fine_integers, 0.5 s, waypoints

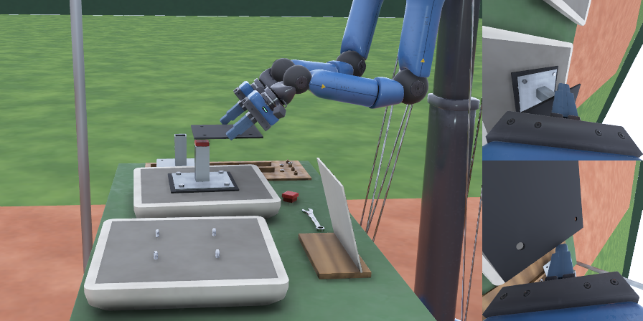R 592 41 223, 76 -2 -65, 65 0 76, 0. L 592 250 227, 77 1 -64, 64 -1 77, 0. Base. Camera 762 1929 587, -11 -96 -25, -99 11 1
59159,4080,22324,17096,16902,7699,0,59223,25025,22667,17068,17022,8134,0,0,0,0

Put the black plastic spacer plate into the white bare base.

59238,4942,22416,17057,17010,7860,48,59290,24961,22565,17024,16941,7934,0,2135,8458,-38
